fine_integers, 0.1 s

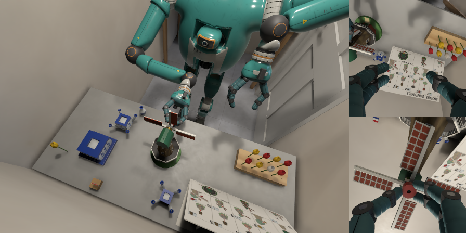R 567 -30 208, 100 0 4, 2 94 -35, 16, tips 0 -17 145, 12 17 147, -12 16 146. L 473 200 333, 55 6 -84, -23 97 -9, 63, tips 0 41 145, 12 -40 147, -12 -40 147. Base. Camera 850 64 832, -44 -13 -89, -34 94 3
56689,-3037,20756,-2758,15132,-2897,1562,0,-1660,14500,1152,1653,14664,-1151,1571,14619,47330,20042,33325,-3290,25380,-208,6338,0,4074,14523,1151,-3968,14666,-1152,-3980,14659,0,0,0

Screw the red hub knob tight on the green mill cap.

56698,-3014,20666,70,15302,86,98,0,-757,14149,1152,873,14379,-1151,897,14408,47345,20056,33310,-3292,25382,-207,6421,0,4096,14524,1151,-4016,14664,-1152,-4014,14661,-16,-4,-1
